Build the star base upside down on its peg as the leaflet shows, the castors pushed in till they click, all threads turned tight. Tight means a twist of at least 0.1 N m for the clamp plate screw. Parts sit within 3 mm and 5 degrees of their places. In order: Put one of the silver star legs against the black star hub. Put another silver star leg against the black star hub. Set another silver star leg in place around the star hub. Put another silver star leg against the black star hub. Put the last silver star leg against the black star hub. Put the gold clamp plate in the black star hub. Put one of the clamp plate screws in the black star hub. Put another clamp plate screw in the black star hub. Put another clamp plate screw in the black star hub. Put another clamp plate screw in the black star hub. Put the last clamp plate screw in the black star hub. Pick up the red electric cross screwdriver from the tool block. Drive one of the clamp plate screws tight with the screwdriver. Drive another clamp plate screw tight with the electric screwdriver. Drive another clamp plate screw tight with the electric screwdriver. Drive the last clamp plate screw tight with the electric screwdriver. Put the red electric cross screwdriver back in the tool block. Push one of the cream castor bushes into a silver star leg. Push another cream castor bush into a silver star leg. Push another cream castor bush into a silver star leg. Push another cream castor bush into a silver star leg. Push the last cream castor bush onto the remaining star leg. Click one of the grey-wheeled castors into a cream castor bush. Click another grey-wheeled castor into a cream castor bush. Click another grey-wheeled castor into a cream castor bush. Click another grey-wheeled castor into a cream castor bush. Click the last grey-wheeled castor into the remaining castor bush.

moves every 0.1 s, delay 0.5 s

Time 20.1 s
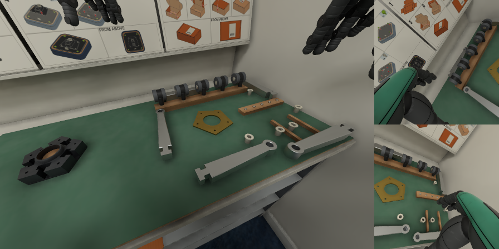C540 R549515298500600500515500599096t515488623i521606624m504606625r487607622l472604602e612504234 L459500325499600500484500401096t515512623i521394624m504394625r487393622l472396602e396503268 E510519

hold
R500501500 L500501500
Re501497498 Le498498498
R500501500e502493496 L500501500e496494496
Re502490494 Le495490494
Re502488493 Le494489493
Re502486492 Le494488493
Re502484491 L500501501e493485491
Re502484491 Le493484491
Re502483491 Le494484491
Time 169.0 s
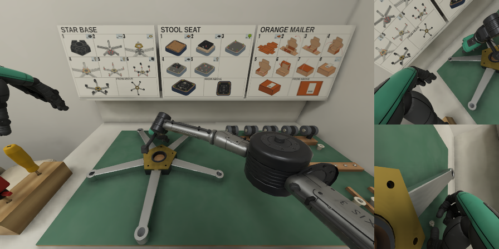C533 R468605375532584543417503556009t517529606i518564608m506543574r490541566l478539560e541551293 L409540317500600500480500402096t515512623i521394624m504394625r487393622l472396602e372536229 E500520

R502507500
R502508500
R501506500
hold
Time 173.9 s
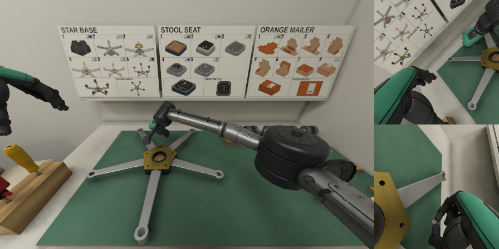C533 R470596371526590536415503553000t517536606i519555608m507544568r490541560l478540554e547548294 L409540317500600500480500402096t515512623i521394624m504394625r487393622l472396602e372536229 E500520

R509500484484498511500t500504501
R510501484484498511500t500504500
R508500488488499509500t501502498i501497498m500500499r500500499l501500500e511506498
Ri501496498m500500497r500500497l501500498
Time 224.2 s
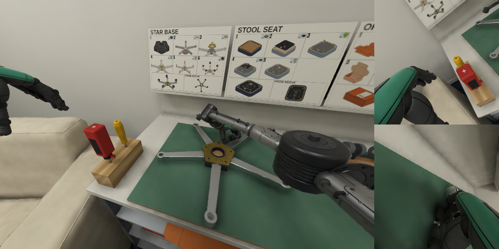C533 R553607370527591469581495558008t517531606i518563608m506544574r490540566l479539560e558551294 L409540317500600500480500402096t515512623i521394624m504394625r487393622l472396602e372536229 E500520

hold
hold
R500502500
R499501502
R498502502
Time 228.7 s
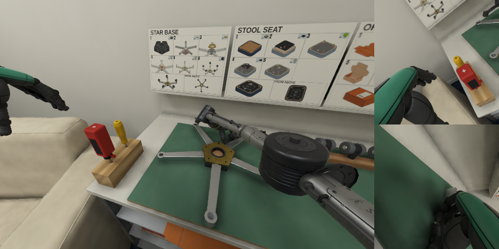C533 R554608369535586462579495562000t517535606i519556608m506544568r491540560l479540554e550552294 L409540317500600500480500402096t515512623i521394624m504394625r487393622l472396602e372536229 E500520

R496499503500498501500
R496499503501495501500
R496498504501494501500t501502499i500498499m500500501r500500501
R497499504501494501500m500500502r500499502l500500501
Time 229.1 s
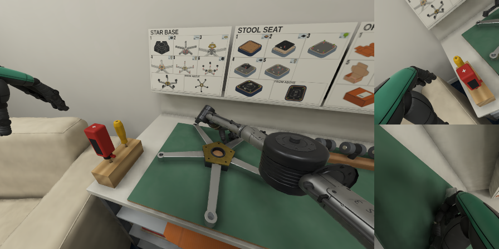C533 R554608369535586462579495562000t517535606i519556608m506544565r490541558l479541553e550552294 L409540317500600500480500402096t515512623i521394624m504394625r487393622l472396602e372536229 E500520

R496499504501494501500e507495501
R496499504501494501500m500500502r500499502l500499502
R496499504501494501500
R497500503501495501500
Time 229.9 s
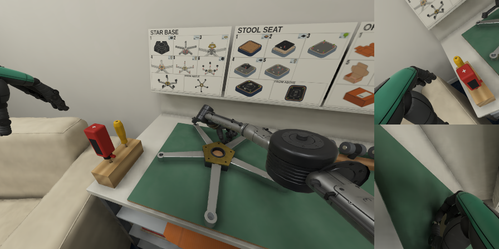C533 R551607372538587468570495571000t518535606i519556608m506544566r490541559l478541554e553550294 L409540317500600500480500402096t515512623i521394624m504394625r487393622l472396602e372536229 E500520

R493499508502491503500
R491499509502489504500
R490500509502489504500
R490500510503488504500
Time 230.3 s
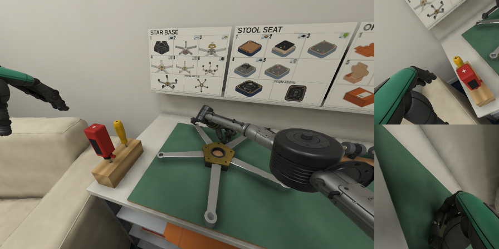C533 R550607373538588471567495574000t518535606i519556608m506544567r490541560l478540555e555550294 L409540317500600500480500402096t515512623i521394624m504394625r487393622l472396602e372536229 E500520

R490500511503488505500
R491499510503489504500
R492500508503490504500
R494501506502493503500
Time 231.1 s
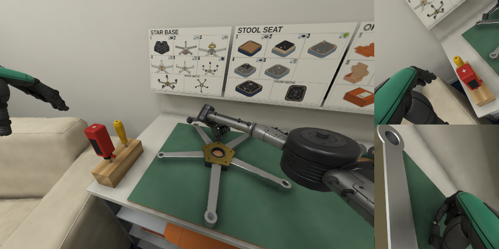C533 R543607381536592487544496590000t518535606i519556608m506544567r490541560l478540555e561549294 L409540317500600500480500402096t515512623i521394624m504394625r487393622l472396602e372536229 E500520

hold
Rt500502499i500498500m500500501
Rt500501500i500499500
Rt500499500i500501500m500500499
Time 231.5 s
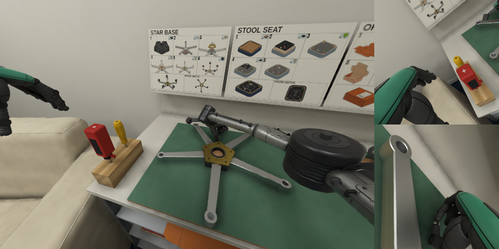C533 R541608383534593490538495592000t518535606i519556608m506544567r490541560l478540555e562550294 L409540317500600500480500402096t515512623i521394624m504394625r487393622l472396602e372536229 E500520

Rt500498500i500502500m500500499
Rt500497500i500503500
Rt500497500i499503500
Rt500494500i499508500m500500502r500500501l500500501
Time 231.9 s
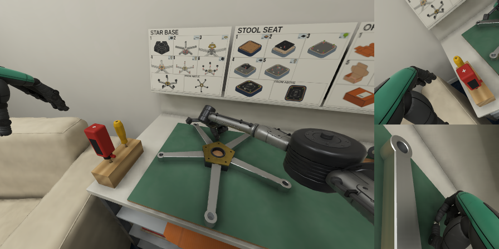C533 R541608383534593491538495593000t518535606i519556608m506544567r490541560l478540555e563550294 L409540317500600500480500402096t515512623i521394624m504394625r487393622l472396602e372536229 E500520

Rt500494501i499508500m500499503r500500502l500500502
Ri499506500m500500505r500499504l501499504
Ri500501500m500500505r500499504l501499503
Rm500500504
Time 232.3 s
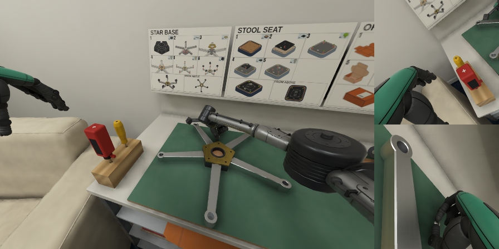C533 R541608383534593491538495592001t518534606i519557607m506544567r490541560l478540555e563550294 L409540317500600500480500402096t515512623i521394624m504394625r487393622l472396602e372536229 E500520

Rr500500502l500500501
hold
Rm500500501
hold
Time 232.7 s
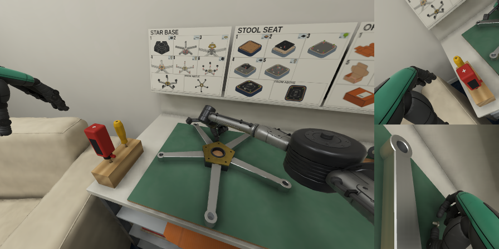C533 R541608383534593491538495592010t518529606i518565607m506543570r490541562l478540557e563550294 L409540317500600500480500402096t515512623i521394624m504394625r487393622l472396602e372536229 E500520

R500497499t500498500
R500494499
R500493500501500502500t499500500
R500494500502500505500t500502500
R502496499504500509500
R503497499505500512500e525497496
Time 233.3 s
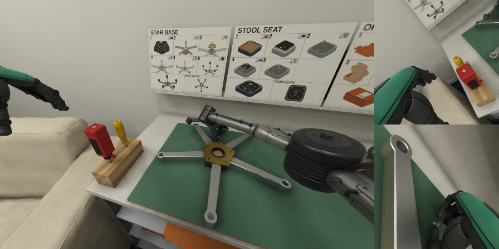C533 R541608383534593491538495592010t517528606i518565607m506543574r490540566l478539559e563550294 L409540317500600500480500402096t515512623i521394624m504394625r487393622l472396602e372536229 E500520

R503498499505500514500t500501500
R502497499506500514500
R502498498505501513500
R502498499504500510500
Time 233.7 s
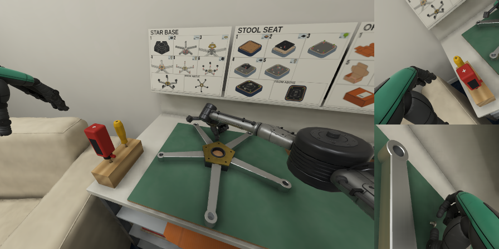C533 R541606383531595492538495592011t517527606i518565607m506543574r490540566l478539559e566549294 L409540317500600500480500402096t515512623i521394624m504394625r487393622l472396602e372536229 E500520

R501499500502500506500
hold
hold
hold
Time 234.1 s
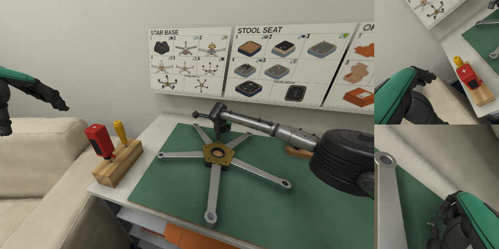C533 R541605383513599500539495592010t517529606i518565607m506543574r490540566l478539559e577549291 L409540317500600500480500402096t515512623i521394624m504394625r487393622l472396602e372536229 E500520

R501500500501497504500
R501500500501495508500
R501501499501493511500
R501502499501491513500
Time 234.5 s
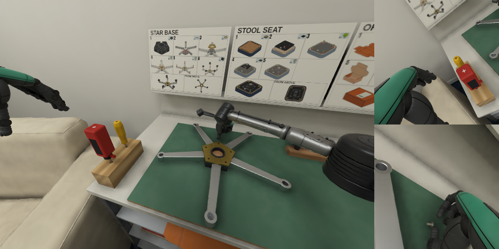C533 R541605383503600503539496592010t517529606i518565607m506543574r490540566l478539559e582550289 L409540317500600500480500402096t515512623i521394624m504394625r487393622l472396602e372536229 E500520

R501502500500491514500
R501502500500491514500
R501502500501491514500
R501502500502491514500e512505492
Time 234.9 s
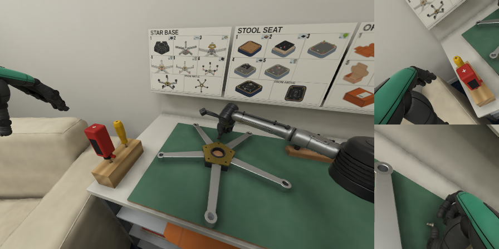C533 R541605383495600504535498594010t517529606i518565607m506543574r490540566l478539559e584550288 L409540317500600500480500402096t515512623i521394624m504394625r487393622l472396602e372536229 E500520

R501501500501492513500
R501500501501494510500
hold
R500500500
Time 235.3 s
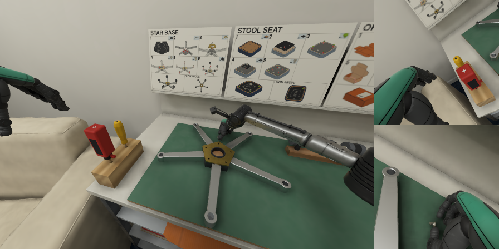C533 R541606383475597502522504598010t517529606i518565607m506543574r490540566l478539559e591553284 L409540317500600500480500402096t515512623i521394624m504394625r487393622l472396602e372536229 E500520

hold
hold
R500503499500499500500
R499505498500498501500
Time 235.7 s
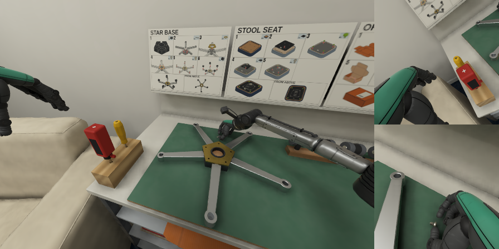C533 R540606383459591500511504599010t517529606i518565607m506543574r490540566l478539559e595556281 L409540317500600500480500402096t515512623i521394624m504394625r487393622l472396602e372536229 E500520

R499505498
R500504500
R500502500
hold
hold
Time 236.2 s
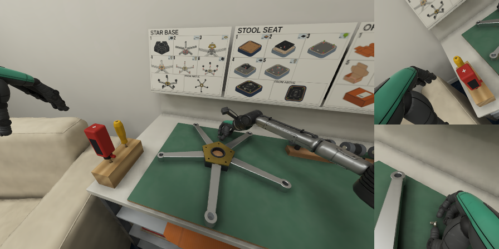C533 R540607383459591500510504599010t517529606i518565607m506543574r490540566l478539559e595556281 L409540317500600500480500402096t515512623i521394624m504394625r487393622l472396602e372536229 E500520

hold
R500500500
R499500500
hold
R499501500i499500501
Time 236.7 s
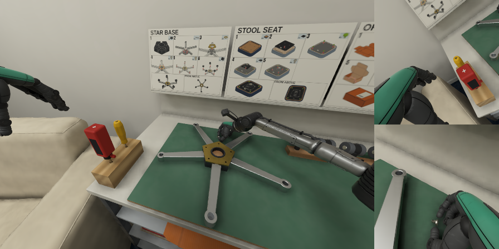C533 R540608383458591500509504600009t517529606i518564607m506543574r490540566l478539559e595557281 L409540317500600500480500402096t515512623i521394624m504394625r487393622l472396602e372536229 E500520

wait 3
Rt500505500i500495500
hold
hold
R500501499i500495500
Rt500501500i500495500
Rt500501500
Rt500503500i500495500
Rt500500499i500499499
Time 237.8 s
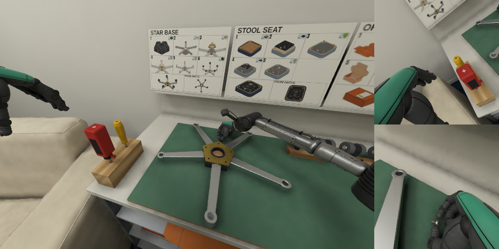C533 R540608383458591500509504600005t517532607i518561608m506543574r490540566l478539559e594557281 L409540317500600500480500402096t515512623i521394624m504394625r487393622l472396602e372536229 E500520

Rt501502498i501497498m500500497r500500498l501501498
Rr500500497
Rt501504498i501496499m500500497l501500497
Rt500503499m500500497r500500497l500500498
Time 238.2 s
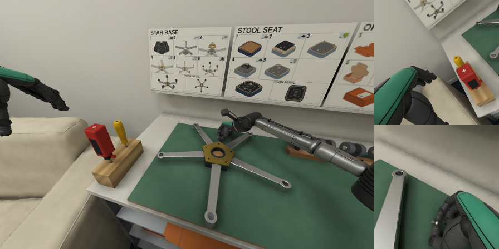C533 R540608383458591500509504600001t517534607i518557608m506543574r490540566l478539559e594557281 L409540317500600500480500402096t515512623i521394624m504394625r487393622l472396602e372536229 E500520

Rt500501500i500498500m500500497r500500497l500500498
Rm500500497l500501498
Rt500502499r500501498
Ri500498499m500501498l500501499
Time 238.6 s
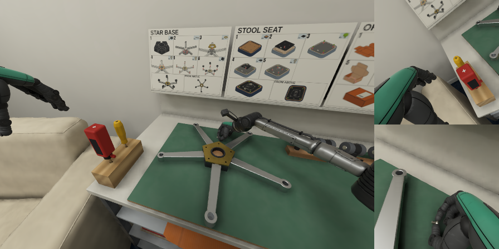C533 R540609383458591500509504600000t518535606i519556607m507543572r490540564l479540558e594557281 L409540317500600500480500402096t515512623i521394624m504394625r487393622l472396602e372536229 E500520

Rt500504499i500497499m500501498l500500499
Ri500496499m500501498r500501498l500500498
Rm500500498
Rl500501499
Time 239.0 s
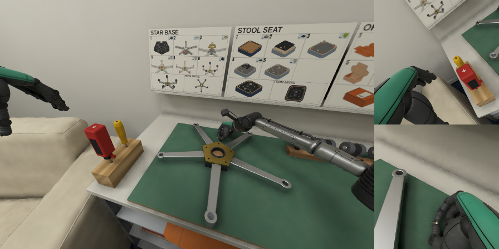C533 R540609383458591500509504600000t518535606i519556608m507543569r490540561l479540555e595557281 L409540317500600500480500402096t515512623i521394624m504394625r487393622l472396602e372536229 E500520

Rr499501499
R500500500
R500498500
R500495500
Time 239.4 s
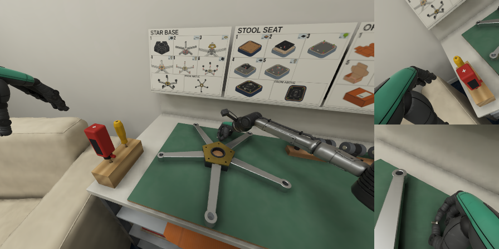C533 R540608383458591500509504600000t517535606i519556608m507544566r490541559l478540554e595557281 L409540317500600500480500402096t515512623i521394624m504394625r487393622l472396602e372536229 E500520

R500492500t501502499i501498498
R500490500m500500501r500499501l501499501
R500490500m500500502r500499502
R500492500t500502499l501499502
Rm500500502
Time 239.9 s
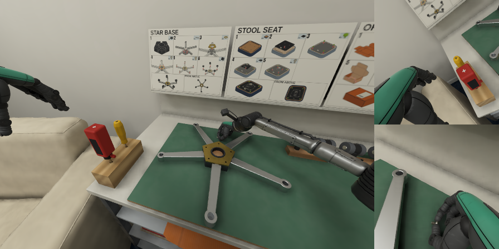C533 R540608382458591499509505600000t517535606i519555608m507544565r490542558l478541552e594557281 L409540317500600500480500402096t515512623i521394624m504394625r487393622l472396602e372536229 E500520

hold
hold
R500484498501498498500
R499471497502496495500
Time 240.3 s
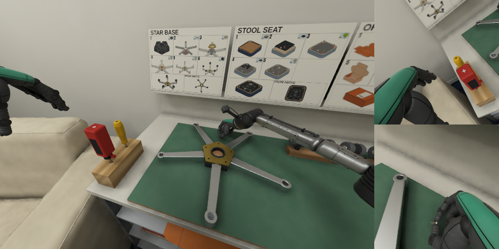C533 R540604383458591500509504600000t518535606i519556608m507544566r490541559l479541553e595556281 L409540317500600500480500402096t515512623i521394624m504394625r487393622l472396602e372536229 E500520

R498474494505493492500
R496486491507489489500
R497495491507488488500
R497498491507488488500
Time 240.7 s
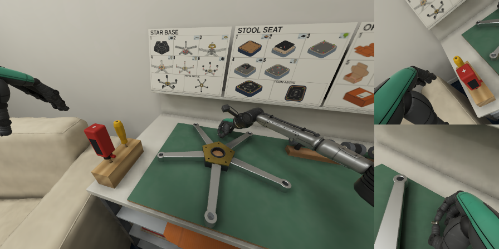C533 R540604382458591499509505600000t518535606i519556608m507544568r490541560l479540554e595556281 L409540317500600500480500402096t515512623i521394624m504394625r487393622l472396602e372536229 E500520

R497499490508488488500
R497499490508488487500e507494496
R496500490507488487500e506493496
R496500491507488488500
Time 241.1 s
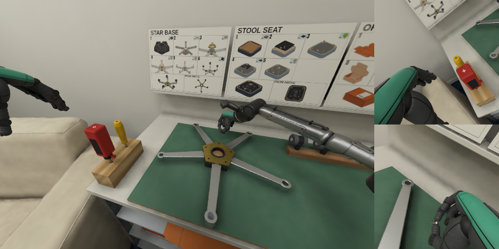C533 R539594380471596503496496600000t518535606i519556608m507544568r490541560l479540554e598552280 L409540317500600500480500402096t515512623i521394624m504394625r487393622l472396602e372536229 E500520

R497500490508488488500
R497500490508488488500
R497500490508489488500
R497500490508488487500
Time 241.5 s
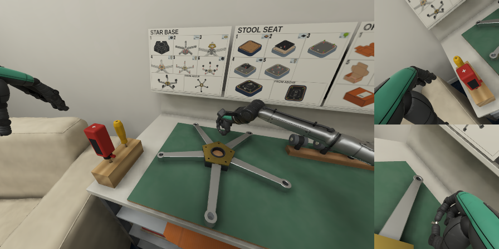C533 R539594376488599511477487596000t518535606i519556608m507544568r490541560l479540554e600550278 L409540317500600500480500402096t515512623i521394624m504394625r487393622l472396602e372536229 E500520

R497500490507488487500
R497500490507488488500
R497501490508488488500
R498500490508489488500
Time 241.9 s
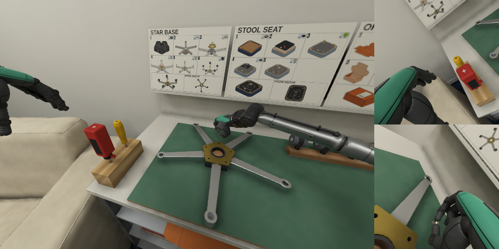C533 R538594372503597522457481588000t518535606i519556608m507544568r490541560l479540554e603549276 L409540317500600500480500402096t515512623i521394624m504394625r487393622l472396602e372536229 E500520

R498501489507489488500
R498501489507488488500
R498501490508488487500
R498502491508489488500e504497496
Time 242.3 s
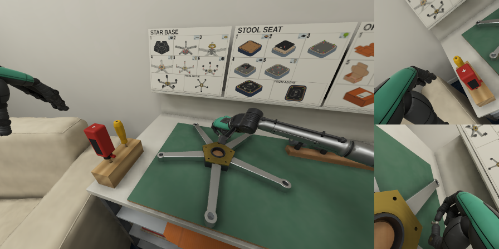C533 R537594368516592535439482577000t518535606i519556608m507544568r490541560l479540554e605548274 L409540317500600500480500402096t515512623i521394624m504394625r487393622l472396602e372536229 E500520

R498504492506490490500
R499505493505493492500
R499504496503496496500
hold
